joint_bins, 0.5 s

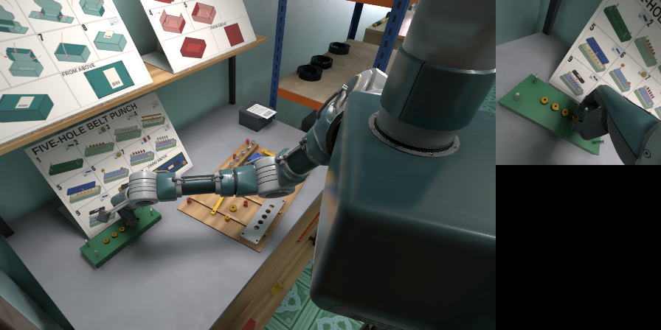R joints 26 20 -34 82 1 -68 55, 614 -148 40, 3 3 -100, 93 -36 2, 3, tips 15 34 124, 16 58 125, 7 45 63, -10 42 56, -22 42 51. Torso joints 813. Base. Camera 141 264 736, 20 -73 -66, -96 -29 3

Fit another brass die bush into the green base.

128 128 128 128 128 128 128 19 127 112 133 126 144 133 128 128 128 128 128 128 128 128 128 128 128 128 128
